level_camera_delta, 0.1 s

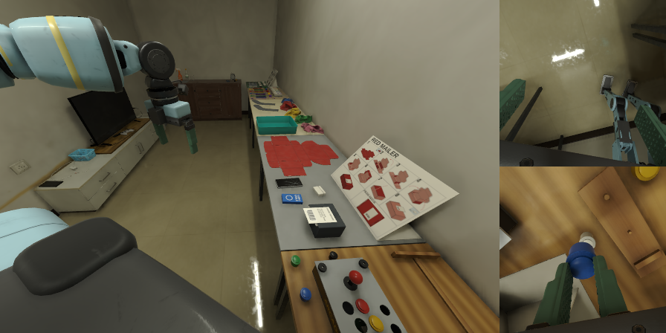R 492 509 -54, -3 100 -8, 94 0 -35, 22. L -211 237 434, 0 100 0, 89 0 -45, 110. Base. Camera 648, 0 59 81, 100 0 0

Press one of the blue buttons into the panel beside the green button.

R483500548501487499490 L500500500500500500500 B500500500
